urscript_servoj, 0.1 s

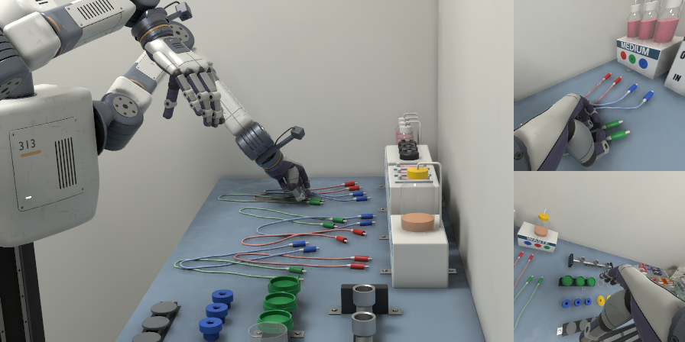R joints 125 8 -79 95 -91 101 -93, 445 77 345, 0 0 -100, 100 0 0, 96, tips 15 -12 123, 21 106 124, 4 106 125, -13 107 122, -28 104 102. L joints 43 123 -86 122 37 -54 156, 240 679 6, 39 15 -91, 36 -93 0, 6, tips 17 -32 106, 18 -62 108, 6 -44 74, -10 -40 66, -21 -39 60. Torso joints 623. Base. Camera 1456 -972 614, -62 74 -25, 78 63 -5
servoj([2.1737, 0.1344, -1.3758, 1.6592, -1.5967, 1.7625, -1.6238]) # right
rq_move(0) # right
set_thumb([0.015, -0.012, 0.123]) # right
set_index([0.021, 0.106, 0.124]) # right
set_middle([0.004, 0.106, 0.125]) # right
set_ring([-0.013, 0.107, 0.122]) # right
set_little([-0.028, 0.104, 0.102]) # right
servoj([0.7485, 2.1448, -1.4996, 2.1252, 0.6405, -0.9474, 2.7265]) # left
rq_move(239) # left
set_thumb([0.017, -0.032, 0.106]) # left
set_index([0.018, -0.062, 0.108]) # left
set_middle([0.006, -0.044, 0.074]) # left
set_ring([-0.010, -0.040, 0.066]) # left
set_little([-0.021, -0.039, 0.060]) # left
set_torso([0.623])
set_base([0.000, 0.000, 0.0000])

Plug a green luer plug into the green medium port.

servoj([0.7515, 2.1131, -1.5183, 2.1057, 0.6153, -0.9514, 2.7492]) # left
rq_move(238) # left
set_index([0.017, -0.062, 0.108]) # left
set_little([-0.022, -0.039, 0.060]) # left
set_base([0.000, 0.000, 0.0001])
